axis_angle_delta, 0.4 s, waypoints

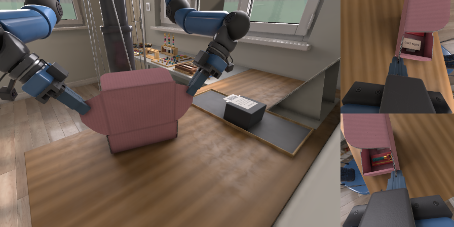R 561 -149 940, 0 59 -81, 100 0 0, 2. L 552 164 941, 2 -59 -81, -100 -3 -1, 2. Base. Camera 995 -58 1158, -80 28 -53, 33 95 0

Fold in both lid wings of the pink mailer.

right position: -0.9 0.1 0.0; rotation: -0.04 0.02 -1.00 10.1; gripper: 0.0
left position: -1.0 -0.1 0.1; rotation: 0.00 0.01 1.00 11.4; gripper: 0.0
base: 0.0 0.0 0.0
